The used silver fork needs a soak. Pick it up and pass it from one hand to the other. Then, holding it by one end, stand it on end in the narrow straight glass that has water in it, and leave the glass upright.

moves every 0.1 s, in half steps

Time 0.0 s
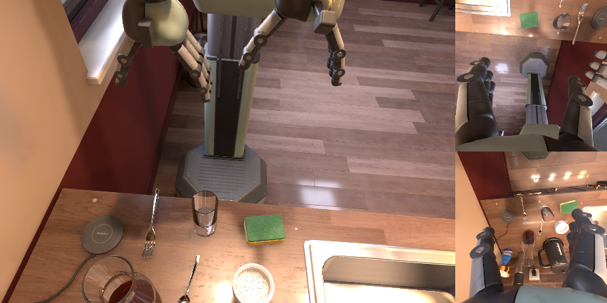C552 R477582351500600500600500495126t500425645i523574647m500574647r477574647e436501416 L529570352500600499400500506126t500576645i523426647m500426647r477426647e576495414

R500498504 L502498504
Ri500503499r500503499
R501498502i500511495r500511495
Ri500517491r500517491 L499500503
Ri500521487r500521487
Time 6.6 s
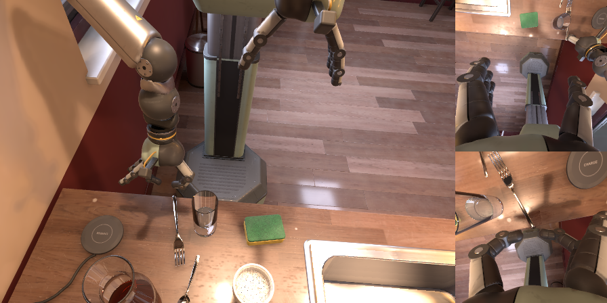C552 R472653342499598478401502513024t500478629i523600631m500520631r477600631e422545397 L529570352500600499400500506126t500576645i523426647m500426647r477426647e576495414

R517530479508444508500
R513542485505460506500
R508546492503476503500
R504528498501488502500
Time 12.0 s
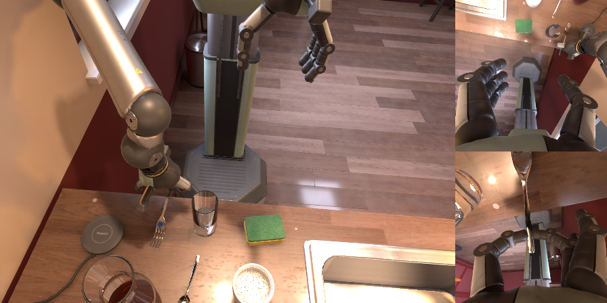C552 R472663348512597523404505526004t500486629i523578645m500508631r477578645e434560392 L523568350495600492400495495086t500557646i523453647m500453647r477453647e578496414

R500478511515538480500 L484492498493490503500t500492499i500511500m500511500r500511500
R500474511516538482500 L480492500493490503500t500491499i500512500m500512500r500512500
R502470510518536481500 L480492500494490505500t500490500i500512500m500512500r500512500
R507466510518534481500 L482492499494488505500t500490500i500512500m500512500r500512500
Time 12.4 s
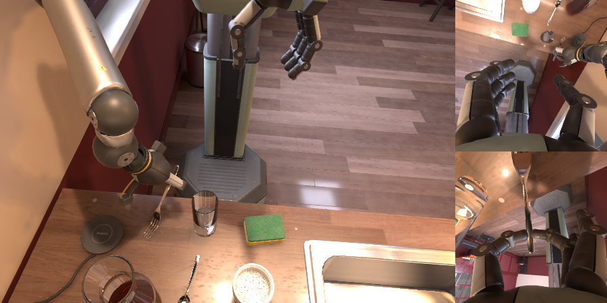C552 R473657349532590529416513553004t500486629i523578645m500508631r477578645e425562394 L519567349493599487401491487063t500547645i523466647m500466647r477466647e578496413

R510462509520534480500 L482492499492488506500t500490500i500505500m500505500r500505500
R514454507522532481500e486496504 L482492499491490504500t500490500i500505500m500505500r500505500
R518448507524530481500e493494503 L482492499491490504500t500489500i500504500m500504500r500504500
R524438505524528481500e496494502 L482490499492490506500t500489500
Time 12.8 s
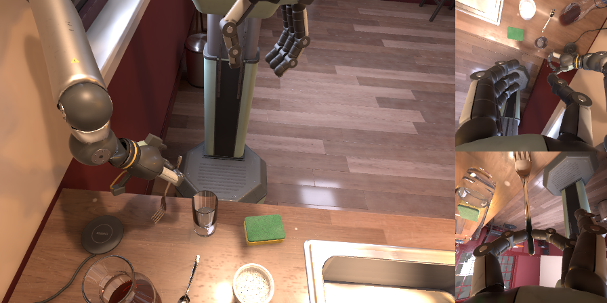C552 R476648350550580533432513572004t500486629i523578645m500508631r477578645e419562396 L515566348492598480403488480048t500538645i523472647m500472647r477472647e578497413

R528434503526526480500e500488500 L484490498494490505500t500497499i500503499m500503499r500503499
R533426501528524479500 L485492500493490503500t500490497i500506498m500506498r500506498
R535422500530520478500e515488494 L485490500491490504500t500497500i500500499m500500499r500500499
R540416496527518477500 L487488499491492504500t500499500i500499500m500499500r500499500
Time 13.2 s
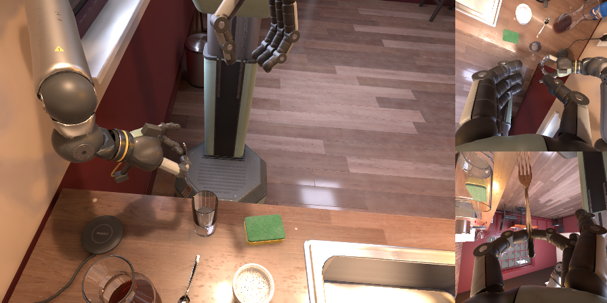C552 R484630350570561538449504586004t500486629i523578645m500508631r477578645e418560396 L510563347490596473405482473035t500529644i523476646m500476646r477476646e578496413

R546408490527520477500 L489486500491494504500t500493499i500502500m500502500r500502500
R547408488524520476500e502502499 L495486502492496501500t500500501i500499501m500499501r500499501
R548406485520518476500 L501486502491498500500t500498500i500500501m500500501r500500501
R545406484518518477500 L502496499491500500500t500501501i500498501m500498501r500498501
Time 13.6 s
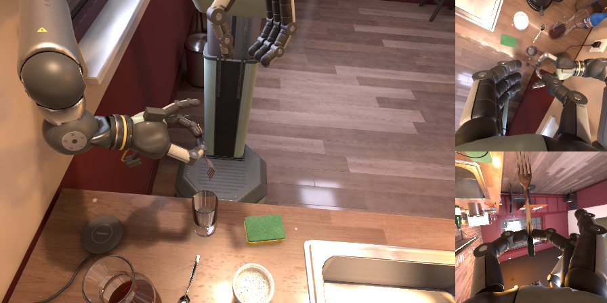C552 R493611346582543536461497592004t500486629i523578645m500508631r477578645e417560397 L509561347490594467406480472034t500528645i523476646m500476646r477476646e578495414

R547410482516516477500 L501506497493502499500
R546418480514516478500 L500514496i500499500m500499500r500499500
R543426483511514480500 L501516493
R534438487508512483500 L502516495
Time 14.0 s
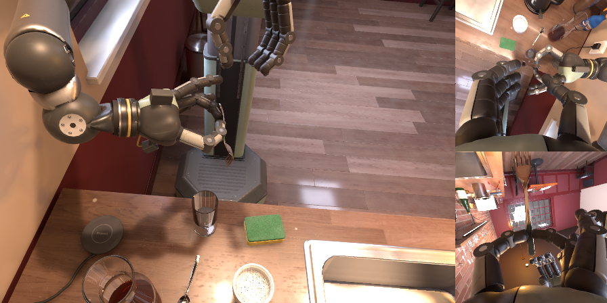C552 R504591341592524529472492596004t500486629i523578645m500508631r477578645e417565397 L509564345490593465406480473036t500528645i523474647m500474647r477474647e578496413

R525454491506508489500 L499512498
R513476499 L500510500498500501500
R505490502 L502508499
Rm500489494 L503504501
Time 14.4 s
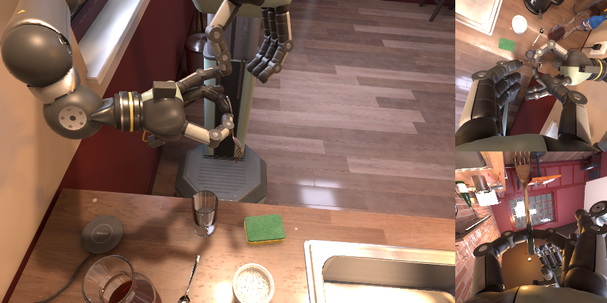C552 R506586339594521527474491596004t500486629i523578645m500508631r477578645e418566397 L509566344490593464406479473036t500528645i523474647m500474647r477474647e579497412

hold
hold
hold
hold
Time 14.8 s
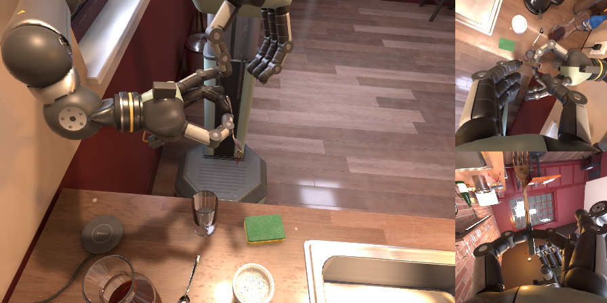C552 R506586339594521527474491596004t500486629i523578645m500508632r477578645e418566397 L509566344490593464406479473036t500528645i523474647m500474647r477474647e579498412

R503498507 L502498505
R504500509 L502496505
L502496505
R502498505
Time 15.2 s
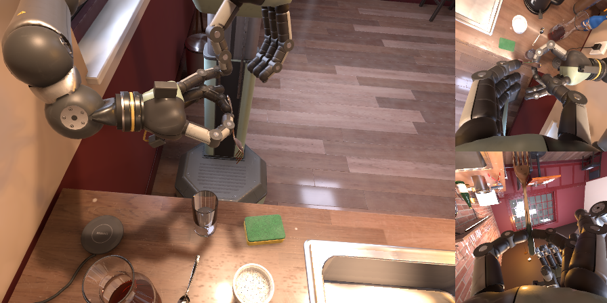C552 R506586340594521527474491596004t500486629i523578645m500508632r477578645e417567397 L509566344490593464406479473036t500528645i523474647m500474647r477474647e579497412

hold
hold
L493506494509502491500t500499500i500501500m500501500r500501500
L485514487519502485500t500496499i500503499m500503499r500503499
L480522480525502482500t500499500i500502500m500502500r500502500
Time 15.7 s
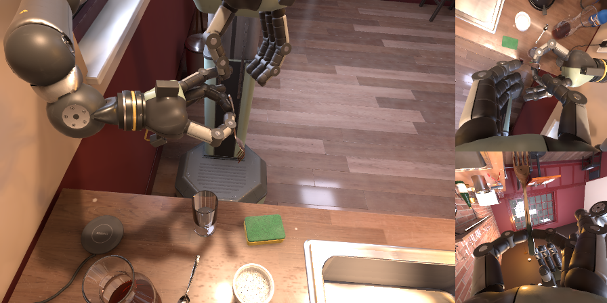C552 R507586340594521527474491596004t500486629i523578645m500508632r477578645e418567397 L508568343495596471405487473034t500527645i523475647m500475647r477475647e570498411

L480528480525504482500t500497500e384522490
L489532485519504485500t500493498i500503499m500503499r500503499e398522497
L498532490515502489500t500499500i500499500m500499500r500499500e421528494
L505526496508500494500t500501500i500499500m500499500r500499500
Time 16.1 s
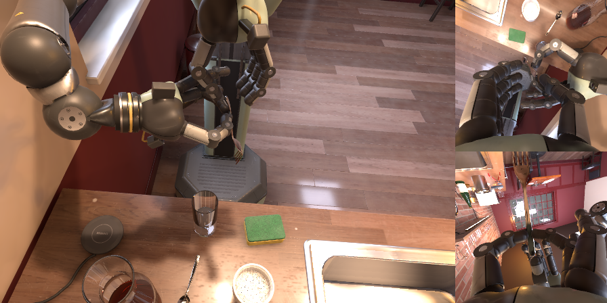C552 R505586339594520527474491596004t500486629i523578645m500508632r477578645e417567397 L504575339506599487403502474027t500523644i523477646m500477646r477477646e549502409

L511520500t500503501
L510510502500500500500
hold
L502500504
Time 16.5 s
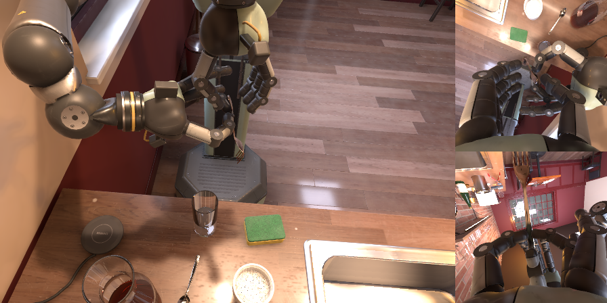C552 R506586340594521527474491596004t500486629i523578645m500508632r477578645e417567397 L505578338507599489403503474031t500525645i523476646m500476646r477476646e548504408

Lt500499500i500501500m500501500r500501500
Lt500495500i500504500m500504500r500504500
hold
Li500504500m500504500r500504500
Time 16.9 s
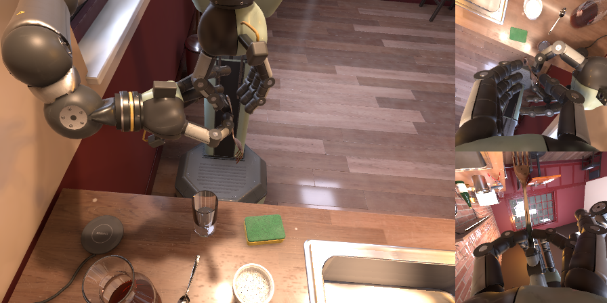C552 R506586340594521527474491596004t500486629i523578645m500508632r477578645e417567397 L505578338507599489403504474026t500522645i523479646m500479646r477479646e548504408

Lt500495500i500504500m500504500r500504500
Li500504500m500504500r500504500
Lt500496500i500504500m500504500r500504500
Lt500496500i500504500m500504500r500504500
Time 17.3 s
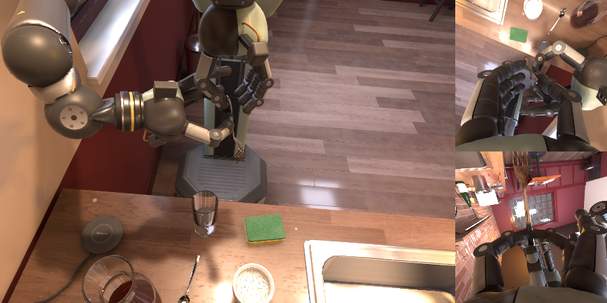C552 R506586340594521527474491596004t500486629i523578645m500508632r477578645e417567397 L505578338507599489403503474017t500518645i523483646m500483646r477483646e548504408

Lt500496500i500504500m500504500r500504500
Lt500496500i500504500m500504500r500504500
Lt500496500i500504500m500504500r500504500
Lt500496500i500505500m500505500r500505500
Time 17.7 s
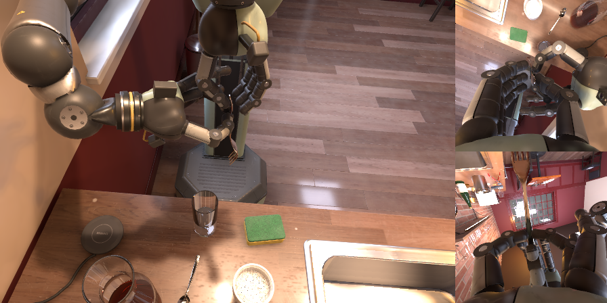C552 R506586340594521527474491596004t500486629i523578645m500508632r477578645e417567397 L505578338507599489403504474009t500514645i523487646m500487646r477487646e548504408

Lt500496500i500505500m500505500r500505500
Lt500495500i500505500m500505500r500505500
Lt500495500i500505500m500505500r500505500
Lt500499500i500500499m500501500r500500499
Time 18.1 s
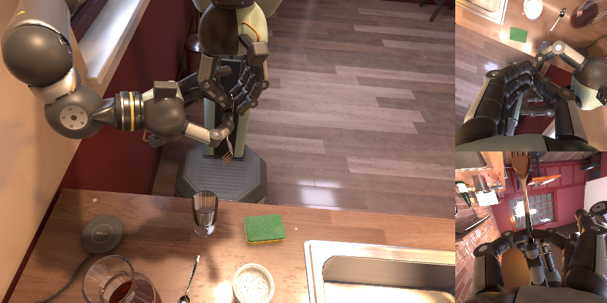C552 R506586340594521527474491596004t500486629i523578645m500508632r477578645e417567397 L505578338507599488403504474001t500510645i523493647m500491647r477493647e548504408

Lt500495497i500501499m500503498r500501499
Lt500490495i500503498m500506497r500503498
Lt500486493i500506498m500508496r500506498
Lt500488494
